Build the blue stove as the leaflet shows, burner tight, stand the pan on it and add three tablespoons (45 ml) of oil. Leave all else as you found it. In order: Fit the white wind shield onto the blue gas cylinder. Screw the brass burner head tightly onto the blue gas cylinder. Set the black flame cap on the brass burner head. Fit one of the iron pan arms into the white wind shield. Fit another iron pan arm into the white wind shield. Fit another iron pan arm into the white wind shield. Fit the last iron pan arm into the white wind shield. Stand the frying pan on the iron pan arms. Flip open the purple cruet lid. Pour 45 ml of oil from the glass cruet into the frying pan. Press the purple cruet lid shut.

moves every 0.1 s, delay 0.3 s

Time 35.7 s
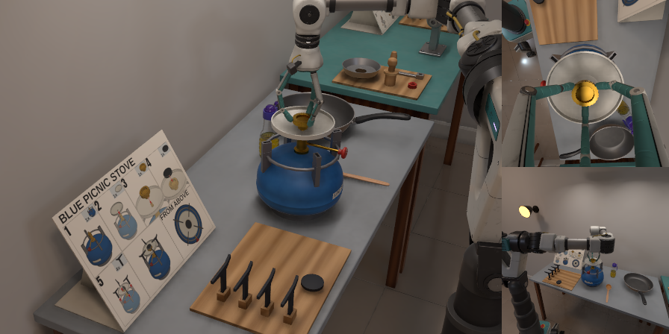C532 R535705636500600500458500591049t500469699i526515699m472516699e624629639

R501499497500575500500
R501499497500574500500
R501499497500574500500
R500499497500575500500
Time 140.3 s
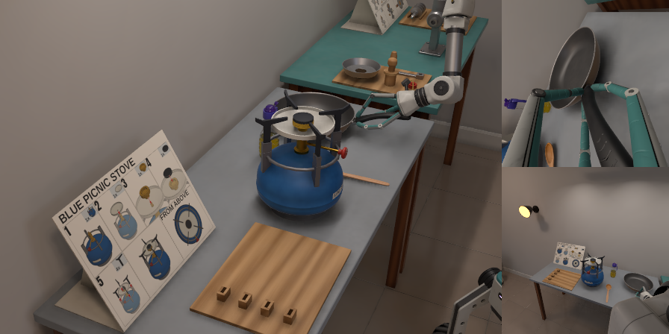C532 R591760740418550528548586485021t500490695i518509698m482509699e671654773

hold
R501496499
hold
Rt500518493i462482482m539481481
R501497499
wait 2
R501491499
R501484499
R501473499
R502467499500500501500
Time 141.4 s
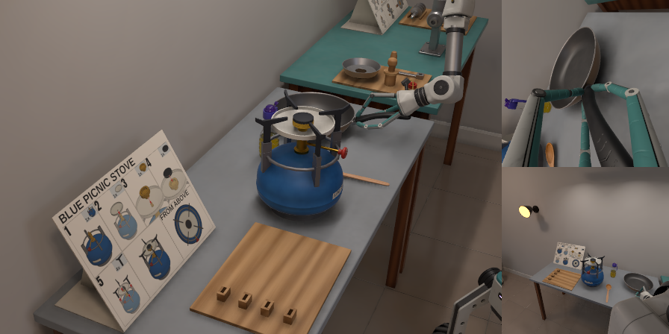C532 R591760740418550528548586485021t500490695i518509698m482510699e671653773

R501471499t500514494m538479481
R501479499t500513495
Ri461480481
R502494499m539478481
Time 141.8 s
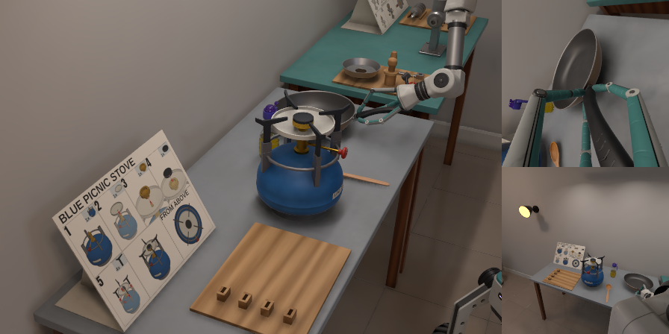C532 R591754740419552527550585484021t500493695i519511699m482513699e674650776

R502496499
R502495499t500513495
R502490499m539479481
R502482499i461480481
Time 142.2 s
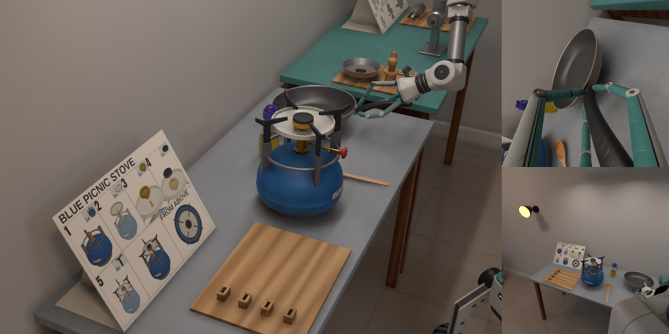C532 R591750740419553527550585484021t500493695i518512699m482512699e676647777

R501468499501499503500t500512495
R500455498501498504500i461481481
R499443496501497505500
R498437493501496505500
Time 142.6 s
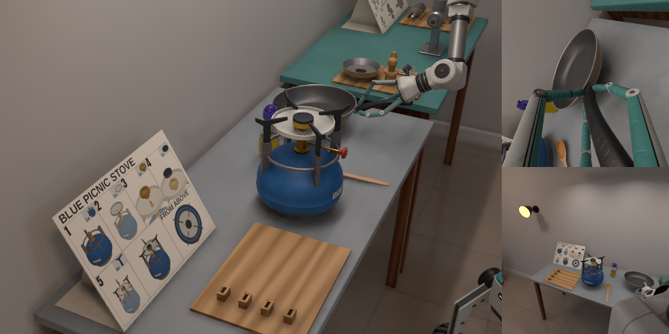C532 R591748740419553527550585484021t500493695i518512699m482513699e677646778

R496434489501495505500m539479480
R493434486501495505500
R491435482501495505500i460480481
R489437478501495504500t500511496
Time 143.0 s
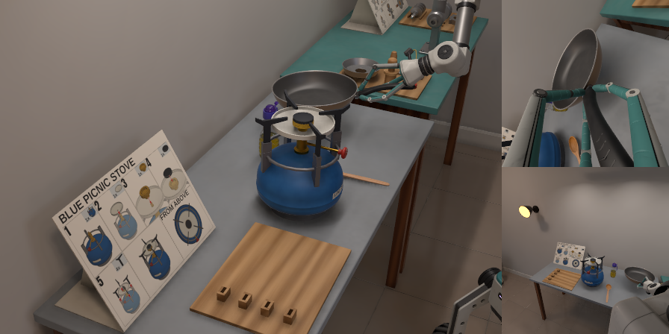C532 R590732739418552525550585485021t500493695i518512699m482513699e685639783

R488440473501495504500i460481481
R487442469501494504500m540479480
R486446464501494505500
R485449460501494505500
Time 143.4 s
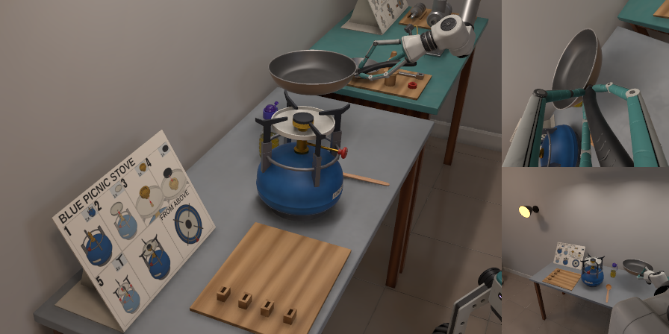C532 R587711733416551520549586488021t500493695i518512699m482513699e692633786

R485453455501494505500m540480480
R485457452501494505500
R486461448500494505500
R488465445500495505500e460505481
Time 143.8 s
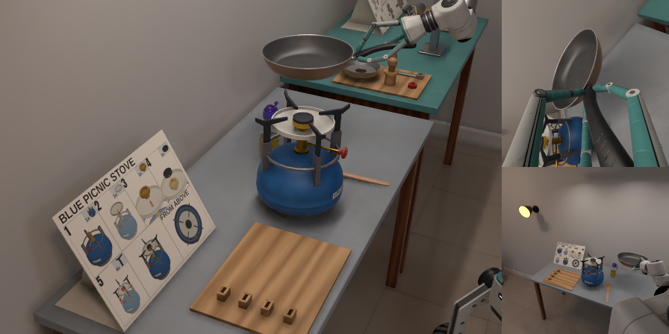C532 R582693722414550514549587492021t500493695i518512699m482513699e689633785

R489470443500495504500t500510496e457502477
R491474441500494504500i460481480
R493479439500494505500
R496483438500494505500i460482480
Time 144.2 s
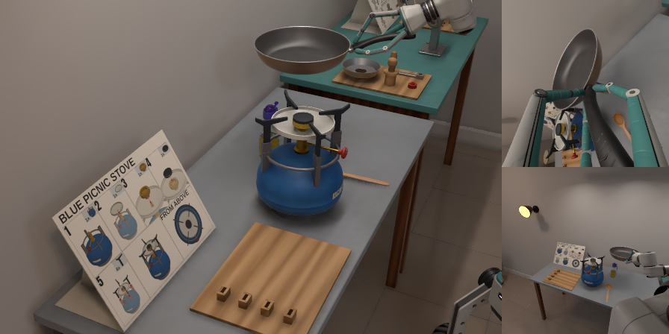C532 R576681704413549508548587495021t500493695i518512699m482513699e677635780

R498487437500495506500
R500491436500495505500m541480480e459504462
R503495436500495505500e461505459
R506498436500495505500e464505458
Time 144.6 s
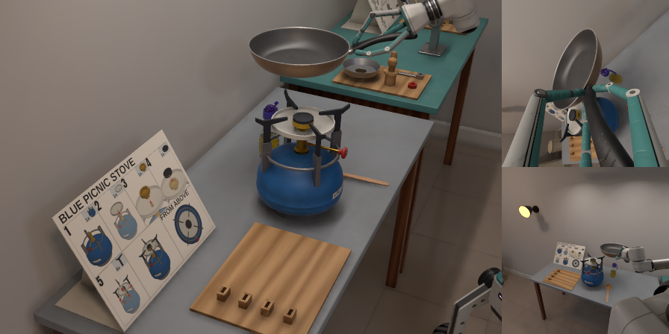C532 R573674684412547502547588498021t500493695i518513699m482513699e661636769

R509504437499495505500t500509497i459482480e468511456
R511509440499496504500e472515457
R512515451499497504500
R511518463
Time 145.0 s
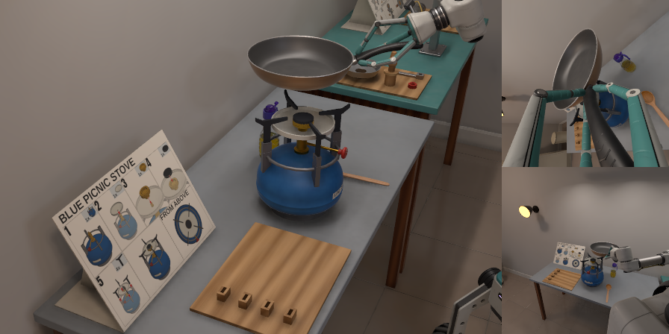C532 R573673662411546497546589501021t500494695i519513699m482514699e646638753

R508517479500499503500
R505514491i459482480
R503507498m541480479
Rt500508497
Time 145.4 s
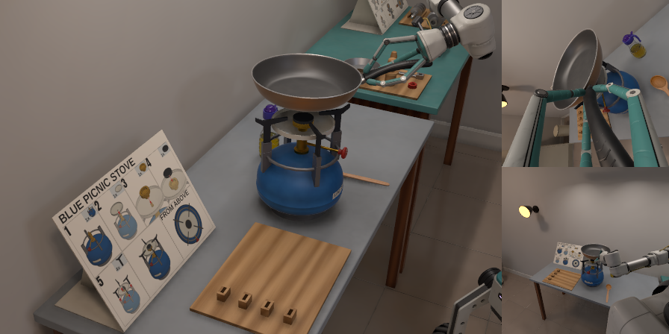C532 R576678643411545493545590502021t500494695i518513699m482514699e637643738

hold
hold
hold
Ri458482480
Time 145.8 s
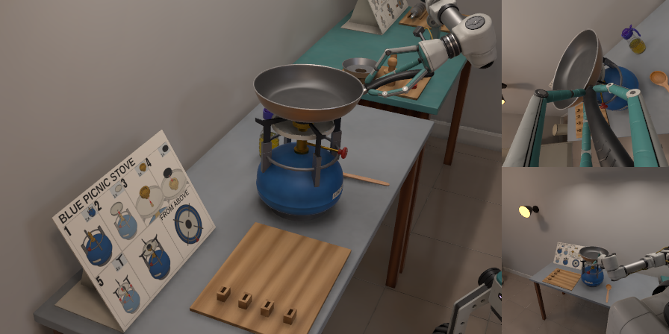C532 R577683641411545493545589502021t500494695i518513699m482514699e636645736

Rm542480479
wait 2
R502498499t500507497
R501500498
R500502497
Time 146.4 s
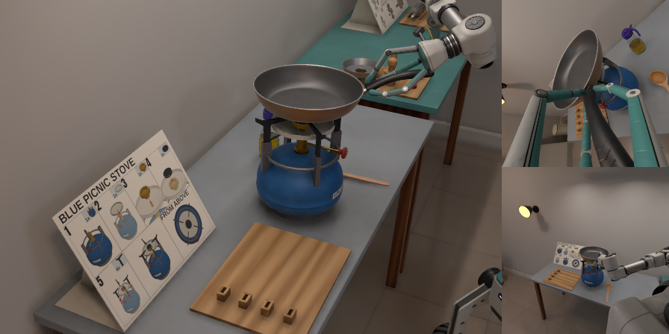C532 R577683641411545493545589502021t500494695i518514699m482514699e636645736

R500502496501500503500t500507498
R500502496i458482479
R500502496502500503500
R500503496
